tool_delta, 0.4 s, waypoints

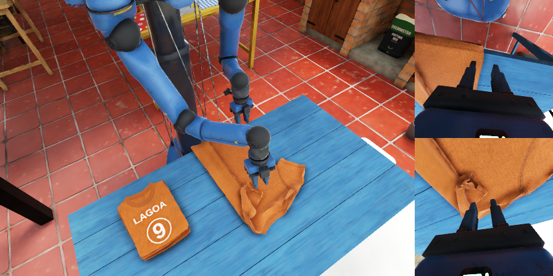R 139 799 406, 11 98 -18, 95 -5 31, 30. L 105 843 749, 7 99 -12, 86 0 51, 36. Base. Camera 1676, -6 79 61, 100 7 0

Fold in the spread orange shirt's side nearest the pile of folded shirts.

R509489502501502552497 L500500500 B500500500
